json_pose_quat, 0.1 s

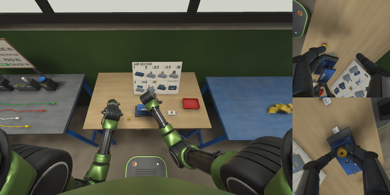R 534 -35 106, -1 0 -100, -93 37 1, 18, tips 0 -18 144, 12 17 146, -12 17 146. L 484 211 152, 31 -1 -95, 86 43 28, 75, tips 0 47 145, 12 -46 146, -12 -46 147. Base. Head 0 58. Camera 102 1 927, 53 0 -85, 0 -100 0
{"right": {"position": [0.534, -0.035, 0.106], "rotation": [0.003, 0.563, -0.826, -0.001], "gripper": 0.018, "thumb": [0.000, -0.018, 0.144], "index": [0.012, 0.017, 0.146], "middle": [-0.012, 0.017, 0.146]}, "left": {"position": [0.484, 0.211, 0.152], "rotation": [0.136, 0.526, 0.836, 0.080], "gripper": 0.075, "thumb": [0.000, 0.047, 0.145], "index": [0.012, -0.046, 0.146], "middle": [-0.012, -0.046, 0.147]}, "base": [0.000, 0.000, 0.000], "head": [-0.001, 1.013]}

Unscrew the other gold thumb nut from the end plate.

{"right": {"position": [0.534, -0.035, 0.107], "rotation": [0.001, 0.637, -0.771, 0.000], "gripper": 0.001, "thumb": [0.000, -0.002, 0.137], "index": [0.012, 0.003, 0.141], "middle": [-0.012, 0.002, 0.141]}, "left": {"position": [0.484, 0.211, 0.153], "gripper": 0.076}}
